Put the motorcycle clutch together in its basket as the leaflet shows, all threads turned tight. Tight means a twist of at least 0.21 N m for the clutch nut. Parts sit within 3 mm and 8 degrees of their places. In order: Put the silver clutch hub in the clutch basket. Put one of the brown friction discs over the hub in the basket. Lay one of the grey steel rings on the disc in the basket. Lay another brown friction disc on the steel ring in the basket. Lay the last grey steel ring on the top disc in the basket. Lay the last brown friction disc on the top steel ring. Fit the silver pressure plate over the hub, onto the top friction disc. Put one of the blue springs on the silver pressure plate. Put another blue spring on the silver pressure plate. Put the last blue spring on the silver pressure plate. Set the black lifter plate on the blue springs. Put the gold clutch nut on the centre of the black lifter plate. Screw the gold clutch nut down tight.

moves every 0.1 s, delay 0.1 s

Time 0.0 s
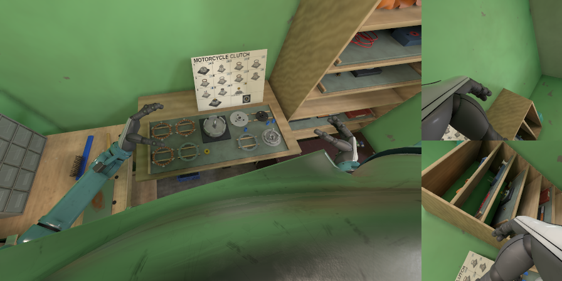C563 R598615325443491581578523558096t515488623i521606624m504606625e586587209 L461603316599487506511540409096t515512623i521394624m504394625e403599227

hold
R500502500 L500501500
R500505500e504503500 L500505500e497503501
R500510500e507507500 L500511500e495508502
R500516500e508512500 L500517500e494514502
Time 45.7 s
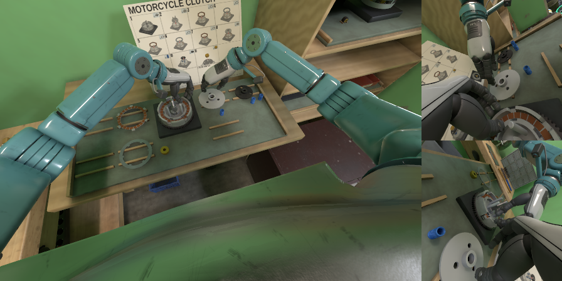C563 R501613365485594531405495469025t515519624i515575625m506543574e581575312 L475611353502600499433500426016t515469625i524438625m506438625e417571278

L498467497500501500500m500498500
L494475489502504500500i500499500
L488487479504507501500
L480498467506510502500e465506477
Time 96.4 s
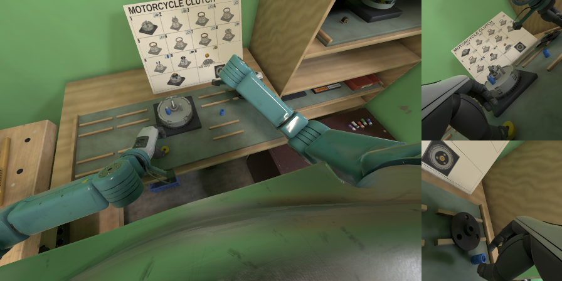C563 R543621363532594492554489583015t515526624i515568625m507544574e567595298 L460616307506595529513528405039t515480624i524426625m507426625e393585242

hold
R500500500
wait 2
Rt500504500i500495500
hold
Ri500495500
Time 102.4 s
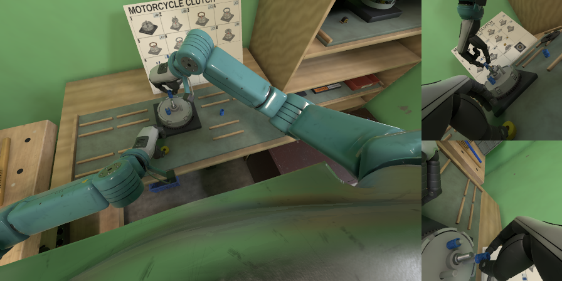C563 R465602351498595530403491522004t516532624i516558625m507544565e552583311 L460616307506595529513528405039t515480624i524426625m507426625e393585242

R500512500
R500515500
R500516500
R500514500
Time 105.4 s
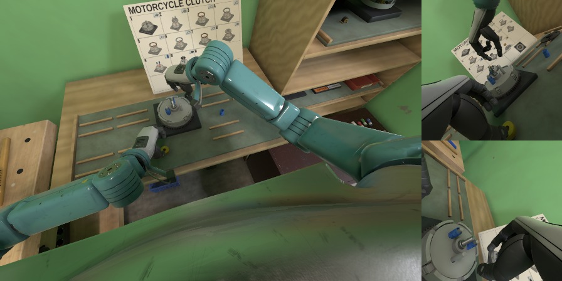C563 R475602350495596527413482546015t515526625i515568626m506543574e561590304 L460616307506595529513528405039t515480624i524426625m507426625e392585242

R524496498498518506500
R525500499498517507500
R525504499499517507500
R526508498499518506500
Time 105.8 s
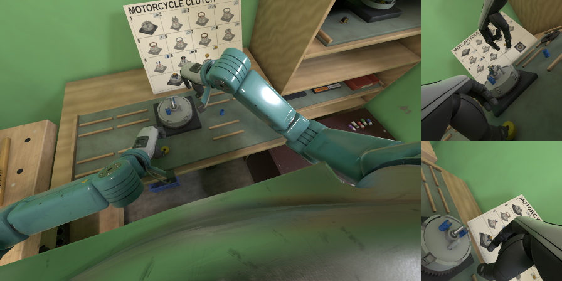C563 R487600349491596526433475570015t515526625i515568626m506543574e567595298 L460616307506595529513528405039t515480624i524426625m507426625e393585242

R526512497499518506500
R525515498498518507500
R525518498498518507500
R525518498499518506500
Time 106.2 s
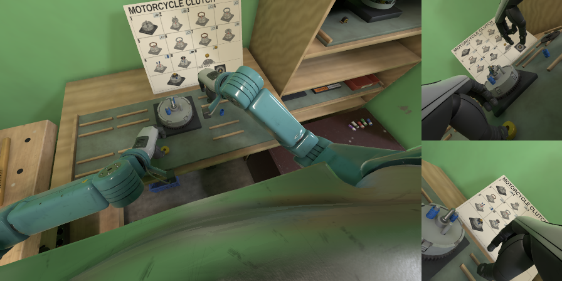C563 R497604348489596527456471585015t515526625i515568626m506543574e572600288 L460616307506595529513528405039t515480624i524426625m507426625e392585242

R525518498499517506500
R523517498499516506500
R521515498499515506500
R513510499499510503500
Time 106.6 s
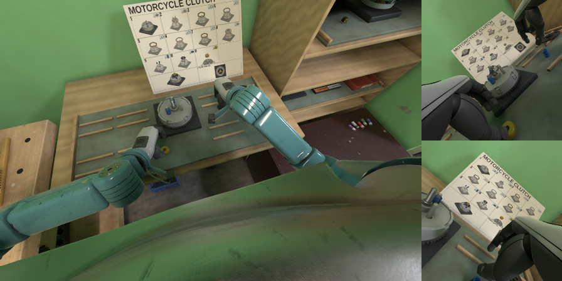C563 R508611348486595528481470593015t515526625i515568626m506543574e576604277 L460616307506595529513528405039t515480624i524426625m507426625e392585242

hold
R500501500
hold
hold
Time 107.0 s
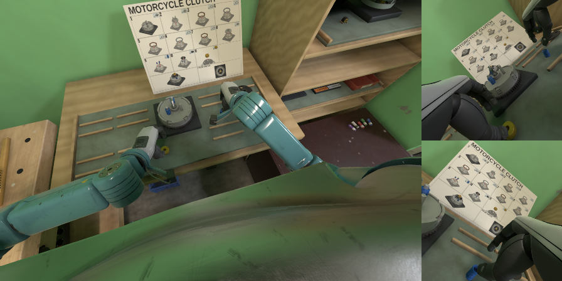C563 R511614347486595528490470595015t515526625i515568626m506543574e576605273 L460616307506595529513528405039t515480624i524426625m507426625e393585242

hold
R499502501497501493500
R498505501495502487500
R496506501494502483500
R497506501494502482500
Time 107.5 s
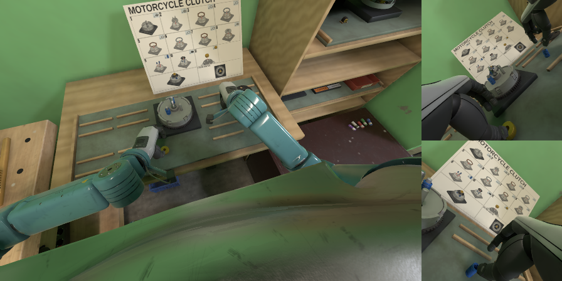C563 R511615347495597525489474596015t515526625i515568626m506543574e572605276 L460616307506595529513528405039t515480624i524426625m507426625e392585242

R497506501494503483500
R497507501494503484500
R498508501495502486500
R499509500497501490500
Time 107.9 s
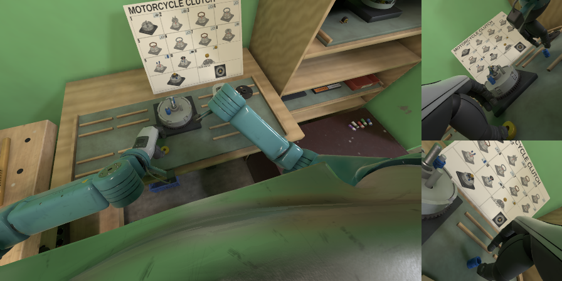C563 R511618347520597517488486598015t515526625i515568626m506543574e563604283 L460616307506595529513528405039t515480624i524426625m507426625e393585242

R499512500
R500513500500500498500e502500500
R500509500
R500503500500500500500
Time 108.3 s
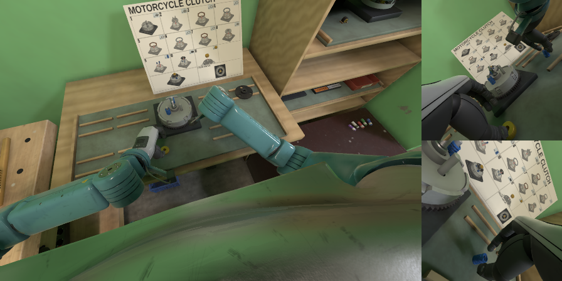C563 R511622347530595514487490599015t515526625i515568626m506543574e560604284 L460616307506595529513528405039t515480624i524426625m507426625e393585242

hold
hold
Rt500506500i500494500
hold
Rt500506500i500494500
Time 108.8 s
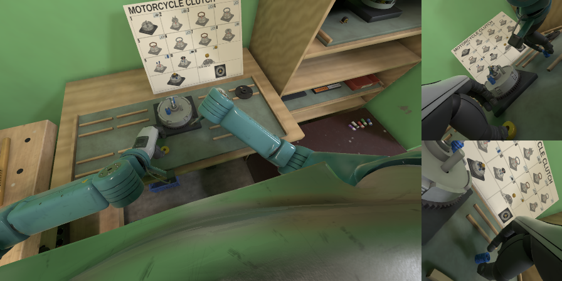C563 R511623347530595514487490599011t515528625i515566626m506543574e561603284 L460616307506595529513528405039t515480624i524426625m507426625e393585242

Rt500506500i500494500
Rt500505500i501494500
Rt500506500i501494500
Rt500504498i501495498
